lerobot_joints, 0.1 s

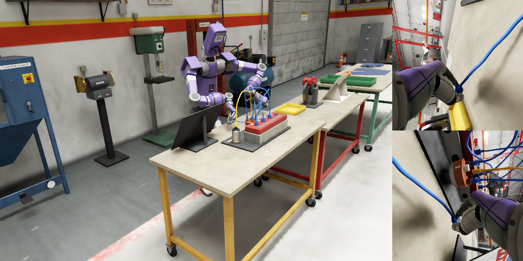R joints 66 27 -84 109 -3 -103 46, 466 -116 73, 20 -64 -74, 97 25 4, 1, tips 15 35 124, 19 58 125, 6 44 67, -10 38 58. L joints 80 70 -109 129 11 -100 78, 326 388 70, -19 63 -75, -96 -27 1, 6, tips 15 -33 124, 15 -62 125, 7 -45 63, -10 -38 59. Torso joints 491. Base. Camera 2104 -1341 791, -82 46 -35, 51 86 -7
{"right_j1.pos": 66.1, "right_j2.pos": 27.1, "right_j3.pos": -84.5, "right_j4.pos": 109.1, "right_j5.pos": -3.4, "right_j6.pos": -102.7, "right_j7.pos": 46.3, "right_grip.pos": 1, "right_thumb_x.pos": 14.7, "right_thumb_y.pos": 34.9, "right_thumb_z.pos": 123.9, "right_index_x.pos": 18.8, "right_index_y.pos": 58.2, "right_index_z.pos": 125.3, "right_middle_x.pos": 6.1, "right_middle_y.pos": 43.7, "right_middle_z.pos": 66.6, "right_ring_x.pos": -9.9, "right_ring_y.pos": 37.9, "right_ring_z.pos": 58.2, "left_j1.pos": 80.0, "left_j2.pos": 69.8, "left_j3.pos": -108.7, "left_j4.pos": 129.2, "left_j5.pos": 11.2, "left_j6.pos": -100.0, "left_j7.pos": 77.9, "left_grip.pos": 6, "left_thumb_x.pos": 15.2, "left_thumb_y.pos": -32.7, "left_thumb_z.pos": 124.0, "left_index_x.pos": 15.3, "left_index_y.pos": -62.2, "left_index_z.pos": 125.0, "left_middle_x.pos": 6.9, "left_middle_y.pos": -44.6, "left_middle_z.pos": 63.0, "left_ring_x.pos": -9.8, "left_ring_y.pos": -37.7, "left_ring_z.pos": 58.9, "t1.pos": 490.6, "forward.pos": 0.0, "left.pos": 0.0, "turn_left.pos": 0.0}

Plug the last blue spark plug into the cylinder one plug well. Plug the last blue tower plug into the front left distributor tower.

{"right_j1.pos": 67.4, "right_j2.pos": 29.1, "right_j3.pos": -79.0, "right_j4.pos": 114.3, "right_j5.pos": 1.7, "right_j6.pos": -104.1, "right_j7.pos": 48.9, "right_grip.pos": 0, "right_thumb_x.pos": 18.2, "right_thumb_y.pos": 53.5, "right_thumb_z.pos": 117.3, "right_index_x.pos": 19.6, "right_index_y.pos": 38.5, "right_index_z.pos": 116.9, "right_middle_x.pos": 6.1, "right_middle_y.pos": 43.6, "right_middle_z.pos": 67.0, "right_ring_x.pos": -9.9, "right_ring_y.pos": 37.8, "right_ring_z.pos": 58.2, "left_j1.pos": 83.5, "left_j2.pos": 71.6, "left_j3.pos": -104.8, "left_j4.pos": 131.6, "left_j5.pos": 17.0, "left_j6.pos": -96.8, "left_j7.pos": 75.3, "left_grip.pos": 0, "left_thumb_x.pos": 17.5, "left_thumb_y.pos": -52.6, "left_thumb_z.pos": 116.4, "left_index_x.pos": 18.8, "left_index_y.pos": -42.4, "left_index_z.pos": 117.3, "left_middle_x.pos": 6.9, "left_middle_y.pos": -44.6, "left_middle_z.pos": 62.9, "left_ring_x.pos": -9.8, "left_ring_y.pos": -37.6, "left_ring_z.pos": 58.9, "t1.pos": 490.8, "forward.pos": 0.2, "left.pos": -0.2, "turn_left.pos": 0.0}
